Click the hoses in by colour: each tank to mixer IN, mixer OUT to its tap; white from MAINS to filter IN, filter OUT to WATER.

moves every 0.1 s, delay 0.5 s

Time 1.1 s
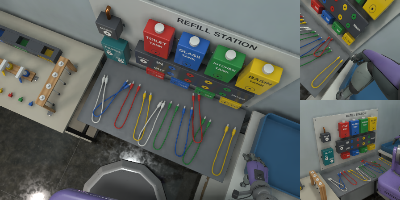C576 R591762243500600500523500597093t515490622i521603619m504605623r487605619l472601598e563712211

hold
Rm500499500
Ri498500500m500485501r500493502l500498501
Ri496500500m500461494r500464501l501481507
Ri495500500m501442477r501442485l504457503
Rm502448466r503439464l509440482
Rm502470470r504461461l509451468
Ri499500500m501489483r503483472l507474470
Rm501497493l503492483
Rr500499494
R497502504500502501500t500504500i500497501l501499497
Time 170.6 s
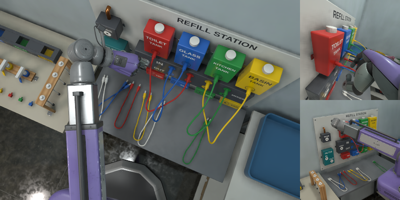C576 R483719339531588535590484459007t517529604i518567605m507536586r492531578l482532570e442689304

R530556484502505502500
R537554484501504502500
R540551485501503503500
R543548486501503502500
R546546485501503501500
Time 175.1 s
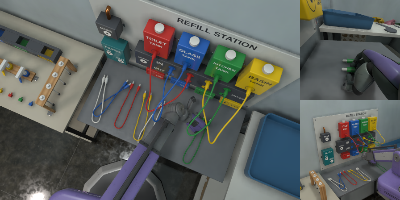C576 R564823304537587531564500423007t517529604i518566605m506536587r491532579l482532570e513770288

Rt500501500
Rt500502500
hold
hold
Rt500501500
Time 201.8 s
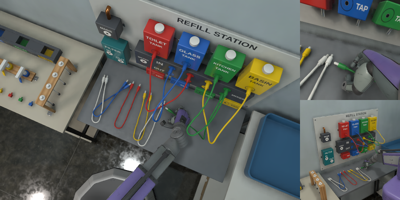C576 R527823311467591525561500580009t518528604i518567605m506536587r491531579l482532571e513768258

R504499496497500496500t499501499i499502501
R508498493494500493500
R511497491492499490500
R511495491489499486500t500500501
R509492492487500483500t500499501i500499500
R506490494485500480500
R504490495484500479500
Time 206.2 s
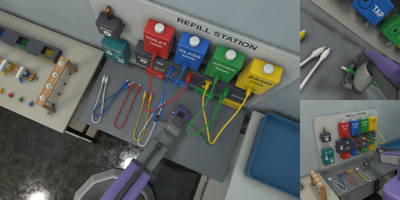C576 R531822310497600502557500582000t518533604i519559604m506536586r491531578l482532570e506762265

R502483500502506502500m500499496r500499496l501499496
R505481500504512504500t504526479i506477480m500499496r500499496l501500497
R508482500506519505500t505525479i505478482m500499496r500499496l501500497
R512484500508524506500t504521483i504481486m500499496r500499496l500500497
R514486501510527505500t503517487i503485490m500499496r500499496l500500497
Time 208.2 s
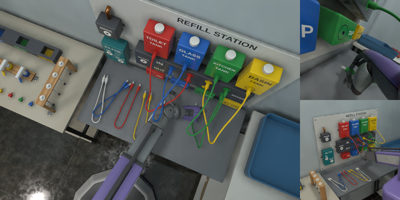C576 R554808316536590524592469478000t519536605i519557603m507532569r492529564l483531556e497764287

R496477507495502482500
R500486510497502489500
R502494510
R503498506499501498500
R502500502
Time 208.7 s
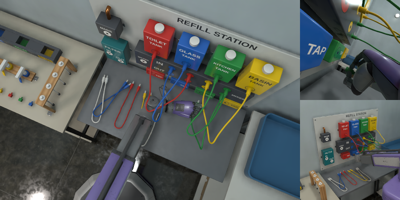C576 R552789315579561508561425476000t519536605i519557603m507532569r492529564l483531556e487770293

hold
hold
hold
hold
R500499502497498501500
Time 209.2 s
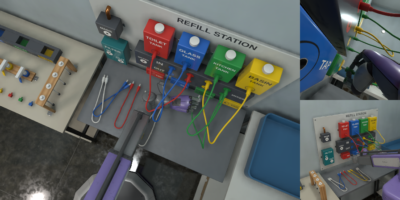C576 R553785319585553504553418477000t519536605i519557603m507532569r492529564l483531556e487772298

R500498505494497502500
R500498506494497503500
R501498506496498502500
R502499506498499501500
R503499507
R503499507501499500500
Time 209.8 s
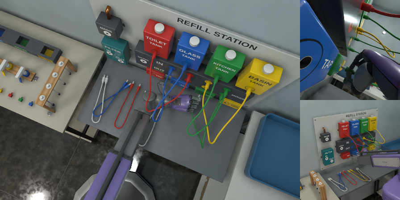C576 R553785320584554504554418482000t520536605i519557603m507532569r492529564l483531556e487771298

R503499507
R503499507
R503500506500499500500
R502499504
hold
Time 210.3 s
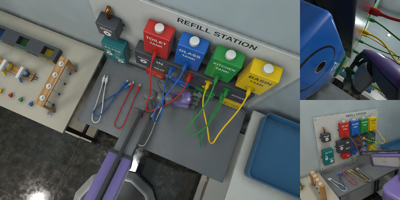C576 R554785323583556504556418486000t519536605i519557603m507532569r492529564l483531556e488770300

hold
Rt502523482i505480484
Rt501509494i502492495r500500499
Rt500499500i500501500r500500501
Rr499500500
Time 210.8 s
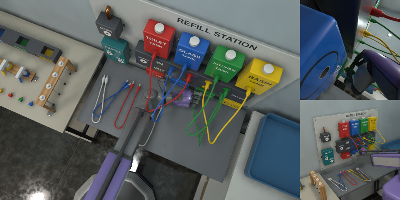C576 R554785324583556505556418486000t518536605i519557603m507532569r492529564l483531556e488770301

Rt501499500r500500499
Rt501499499i499500500r500500499
Rt501497499i500502500
Rt500493500i499506501m500500503r500500503l500500502
Rt500495500i499506501m500499507r499501506l500500509
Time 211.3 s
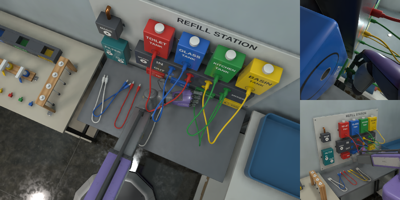C576 R555785325583556505556418486000t517535606i519559603m507532569r492529564l483531556e488770301

Rt500498499i499504501m500502508l500500507
R500500499501500500500t500501499i500501501m500501506l499501509
R500500498502500499500m500504510r500502505l500501506
R500500497503500499500i500499500l500501505
R500500496505500498500m499502507r500501503l500502503
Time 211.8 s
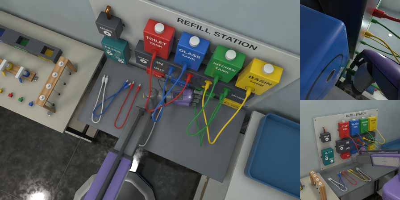C576 R555785326583556505556418486004t518529605i518565604m507532574r492529569l483530561e489770301

R500500496507500497500m499501503r499500502l500501502
R500501496506499497500r499500502l500501502
R500500496505500498500r500500502l500500503
Rl501500502
R500500499501500500500
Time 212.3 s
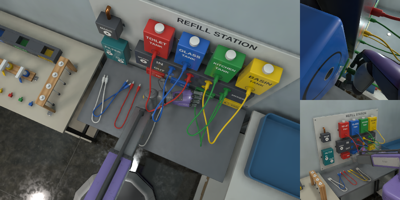C576 R555785325583555508555418483005t518530604i518565605m507536585r492531575l482532568e489771301

hold
hold
hold
Rt500503500i501497500
Rt500505500i501495499
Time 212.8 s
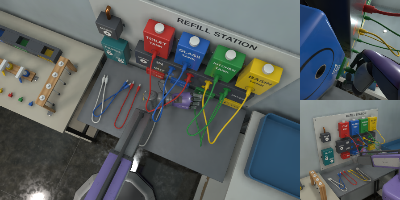C576 R555786324585551511553418477005t518530604i518565605m506536586r492531578l482532570e489773300

hold
Ri499500500
R500499499
Rt501506496i502491495m500500499r500500498l500500499
Rt502516489i504480487m501498496r500499496l501499497
Rt503524482i506475479l502499496
R500499500m501498496r500499496l502499496
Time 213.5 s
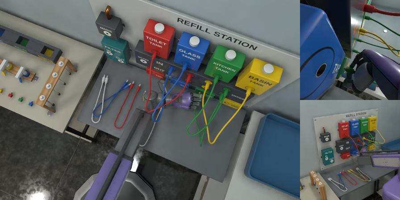C576 R555786324585552512553418478000t518535604i519562605m506536586r492531578l482532570e489773299

R501499502502500499500t503527479i505477481m500498496r500499496l502500496
R502499504503500499500t504527478i505479483m500499496r500499496l501499496
R503500507505500498500i505479484m500499496r500499496l501499496
R504500509506499497500m500499496r500499496l501499496
R505501511507499496500t506527477i505478483m500499496r500499496
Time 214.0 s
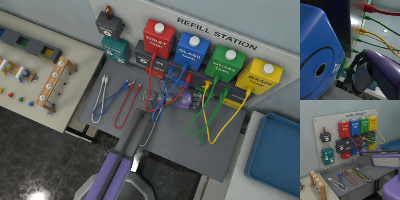C576 R555786324585552512553418478000t518535604i520557602m507534582r492530575l483531566e489773299

R505501512506498497500t507525479i506477481m500499496r500499496
R505502511m500499496r500499496l500501499
R505502510501499499500
R505501509500500500500t509525479i506477480m500500497r500500496l500501499
hold
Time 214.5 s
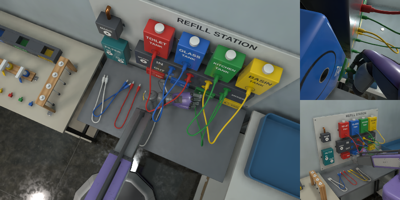C576 R555785325587547516549418471000t514537605i519558603m507532576r492529569l484530560e489776301

R506500509499500501500
R505499505497500501500
R504499503496500502500
R503499501495501502500
R501500499495501503500
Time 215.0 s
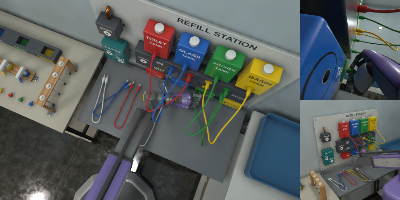C576 R556785327587544519548418468000t512537604i519558603m507532571r492528565l483531557e490777302

R500500497496501502500
hold
hold
hold
Rt505520485i504483487m500501499
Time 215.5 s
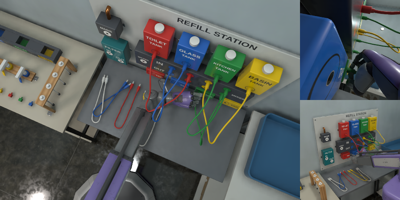C576 R556785326586548516550418473000t514537605i519558603m507532571r492528565l483531557e489775301

Rt501506496i501494497m500500499r500500499
Rt500499500i500501500m500500501r500500499
Rm500500501r499500500
Rt500499499i500501500r499500500
Rt500499499r500500499
Rt500497500i499503501r500500499
Rt500493501i498507502m500501505r500500503l500500504
Rt501493499i498508502m500502509l500500508
Rt502496499i499505502m500502507r499502508l500500506
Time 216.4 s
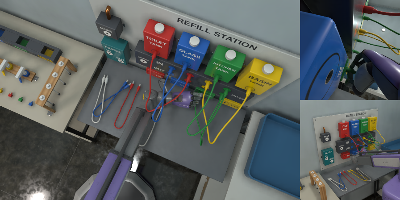C576 R555785326586549515551418474000t515535605i519560603m507532571r492528566l483531557e489774301

R499498500t502500499i500501501r499502507l500500506
R496497500i500499500m499501506r500501504l500502507
R491495499m499502507r500501503
R484492498m499501505r500501503l500502504
R477491496m500501503
R471493494m500501502l500501502
